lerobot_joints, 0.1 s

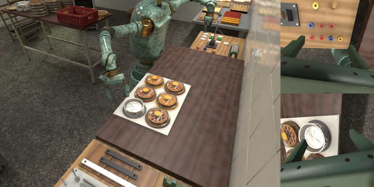R joints 86 121 -86 73 -90 67 12, 216 -810 101, 39 -26 -89, -92 -21 -34, 110. L joints 140 65 -123 113 -108 99 3, 473 333 139, 9 -1 -100, -17 -99 0, 110. Torso joints 246. Base. Camera 678 -1430 790, -35 67 -66, 89 46 0
{"right_j1.pos": 85.8, "right_j2.pos": 120.8, "right_j3.pos": -85.6, "right_j4.pos": 73.3, "right_j5.pos": -89.9, "right_j6.pos": 66.7, "right_j7.pos": 11.6, "right_grip.pos": 100, "left_j1.pos": 139.8, "left_j2.pos": 64.6, "left_j3.pos": -122.6, "left_j4.pos": 112.9, "left_j5.pos": -108.1, "left_j6.pos": 98.8, "left_j7.pos": 3.4, "left_grip.pos": 100, "t1.pos": 246.0, "forward.pos": 0.0, "left.pos": 0.0, "turn_left.pos": 0.0}

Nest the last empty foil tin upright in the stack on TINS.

{"right_j1.pos": 94.7, "right_j2.pos": 122.7, "right_j3.pos": -92.4, "right_j4.pos": 65.0, "right_j5.pos": -78.8, "right_j6.pos": 70.2, "right_j7.pos": -3.7, "right_grip.pos": 100, "left_j1.pos": 139.8, "left_j2.pos": 64.6, "left_j3.pos": -122.6, "left_j4.pos": 112.9, "left_j5.pos": -108.1, "left_j6.pos": 98.8, "left_j7.pos": 3.4, "left_grip.pos": 100, "t1.pos": 246.0, "forward.pos": 0.0, "left.pos": 0.1, "turn_left.pos": 0.0}
